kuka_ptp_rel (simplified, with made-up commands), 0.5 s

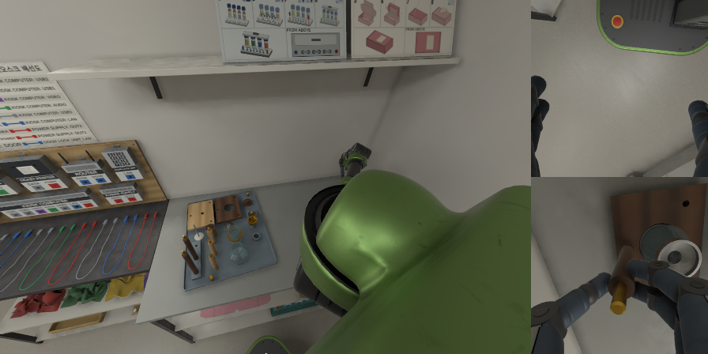R joints 76 52 48 21 -60 142, 294 -943 950, -2 -13 -99, -73 68 -8, 12, tips 0 -14 145, 12 15 146, -12 14 146. L joints 0 -55 130 0 -108 0, 74 219 742, 13 0 -99, -99 0 -13, 126, tips 0 75 145, 12 -74 147, -12 -74 147. Torso joints 601. Base. Head -47 41. Camera 88 -65 1616, 52 -55 -65, -73 -68 0

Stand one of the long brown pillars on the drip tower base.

R: PTP_REL {A1 -0.01, A2 0.02, A3 -0.29, A4 0.05, A5 0.24, A6 -0.10}
R: GRIP(17.4)
R: SET_thumb({thumb_x 0.0, thumb_y -16.1, thumb_z 4.7})
R: SET_index({index_x 0.0, index_y 15.7, index_z 4.9})
R: SET_middle({middle_x 0.0, middle_y 13.6, middle_z 3.8})
L: PTP_REL {A1 -0.20, A2 0.00, A3 0.01, A4 0.10, A5 -0.02, A6 0.20}
